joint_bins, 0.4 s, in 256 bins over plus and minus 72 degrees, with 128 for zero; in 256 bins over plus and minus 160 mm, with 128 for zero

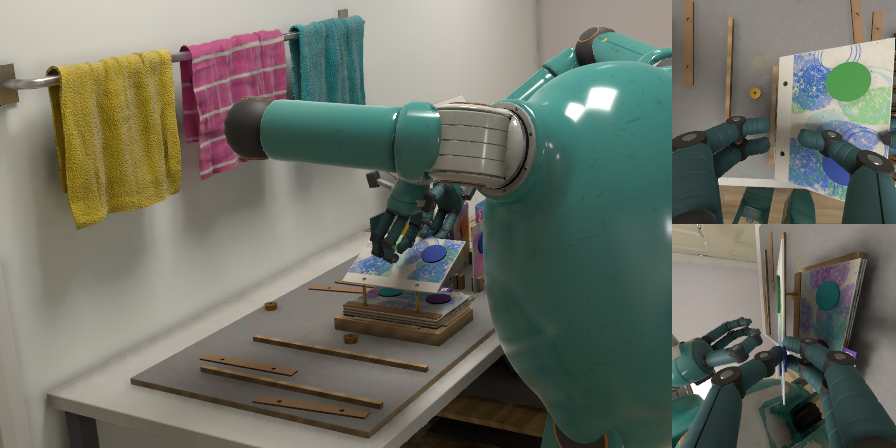R joints 98 54 -109 102 -2 39 -111, 375 13 157, -30 82 -50, 21 -45 -87, 0, tips 0 -7 145, 12 7 146, -12 6 146. L joints 92 52 -80 139 -108 94 36, 335 124 152, 31 12 -94, 35 -94 -1, 26, tips 0 22 129, 12 -21 131, -12 -21 131. Torso joints 484. Base. Camera -927 1153 655, 78 -57 -26, -60 -80 -7

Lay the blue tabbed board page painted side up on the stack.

126 127 128 127 127 127 127 0 128 128 128 128 128 128 128 128 128 128 128 128 128 128 128 128 54 128 128 128 128 128 128 128 128 128 128 128 128 128
